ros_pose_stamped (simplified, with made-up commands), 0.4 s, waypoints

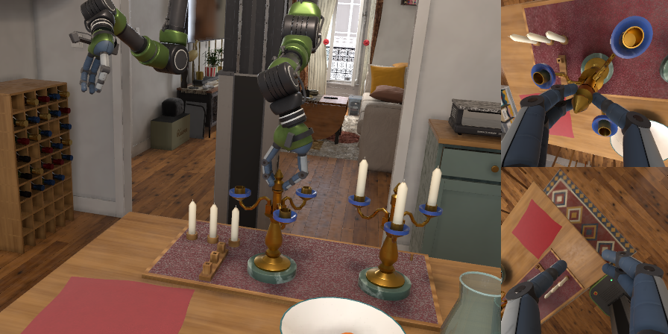R 539 -319 417, 34 -7 -94, -64 -75 -17, 51, tips 0 -35 145, 12 33 146, -12 33 146. L 671 214 252, -5 -22 -98, 17 96 -22, 17, tips 0 18 144, 12 -18 146, -12 -15 146. Base. Camera 1792 324 632, -94 -15 -30, -18 98 6
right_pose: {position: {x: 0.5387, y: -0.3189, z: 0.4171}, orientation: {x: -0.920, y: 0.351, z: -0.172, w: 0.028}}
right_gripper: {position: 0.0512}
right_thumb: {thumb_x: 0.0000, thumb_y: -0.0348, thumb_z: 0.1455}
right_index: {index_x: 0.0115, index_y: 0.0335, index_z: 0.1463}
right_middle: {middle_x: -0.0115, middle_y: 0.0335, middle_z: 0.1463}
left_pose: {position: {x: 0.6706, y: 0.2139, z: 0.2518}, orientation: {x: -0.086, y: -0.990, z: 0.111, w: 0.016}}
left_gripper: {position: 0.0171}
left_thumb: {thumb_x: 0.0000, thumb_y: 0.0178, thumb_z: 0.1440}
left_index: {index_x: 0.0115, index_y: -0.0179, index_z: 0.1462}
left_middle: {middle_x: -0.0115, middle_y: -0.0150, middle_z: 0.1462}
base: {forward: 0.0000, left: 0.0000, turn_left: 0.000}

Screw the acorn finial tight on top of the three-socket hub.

right_pose: {position: {x: 0.5390, y: -0.3191, z: 0.4170}, orientation: {x: -0.920, y: 0.351, z: -0.172, w: 0.028}}
right_gripper: {position: 0.0510}
right_thumb: {thumb_x: 0.0000, thumb_y: -0.0346, thumb_z: 0.1450}
right_index: {index_x: 0.0115, index_y: 0.0329, index_z: 0.1464}
right_middle: {middle_x: -0.0115, middle_y: 0.0329, middle_z: 0.1464}
left_pose: {position: {x: 0.6715, y: 0.2123, z: 0.2512}, orientation: {x: -0.545, y: -0.832, z: 0.088, w: 0.059}}
left_gripper: {position: 0.0020}
left_thumb: {thumb_x: 0.0000, thumb_y: 0.0048, thumb_z: 0.1396}
left_index: {index_x: 0.0115, index_y: -0.0046, index_z: 0.1409}
left_middle: {middle_x: -0.0115, middle_y: -0.0033, middle_z: 0.1413}
base: {forward: 0.0001, left: 0.0000, turn_left: 0.000}
